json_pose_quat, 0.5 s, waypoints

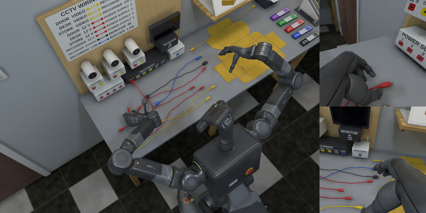R 464 -295 1058, 12 46 -88, 97 -24 0, 96, tips 15 -12 123, 21 106 124, 4 106 125, -13 107 122, -28 104 102. L 604 250 841, 67 -18 -73, -26 -97 0, 16, tips 16 -25 125, 15 -68 125, 6 -44 74, -10 -40 66, -21 -39 59. Base. Camera -73 447 2246, 39 -23 -89, -56 -83 -3
{"right": {"position": [0.464, -0.295, 1.058], "rotation": [0.148, -0.764, -0.597, -0.194], "gripper": 0.096, "thumb": [0.015, -0.012, 0.123], "index": [0.021, 0.106, 0.124], "middle": [0.004, 0.106, 0.125], "ring": [-0.013, 0.107, 0.122], "little": [-0.028, 0.104, 0.102]}, "left": {"position": [0.604, 0.250, 0.841], "rotation": [0.047, 0.921, -0.122, 0.368], "gripper": 0.016, "thumb": [0.016, -0.025, 0.125], "index": [0.015, -0.068, 0.125], "middle": [0.006, -0.044, 0.074], "ring": [-0.010, -0.040, 0.066], "little": [-0.021, -0.039, 0.059]}, "base": [0.000, 0.000, 0.000]}

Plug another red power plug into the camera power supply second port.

{"right": {"position": [0.465, -0.295, 1.057], "rotation": [0.149, -0.762, -0.600, -0.191]}, "left": {"position": [0.635, 0.246, 0.811], "rotation": [0.046, 0.932, -0.122, 0.338], "gripper": 0.005, "thumb": [0.015, -0.032, 0.124], "index": [0.015, -0.059, 0.125]}}
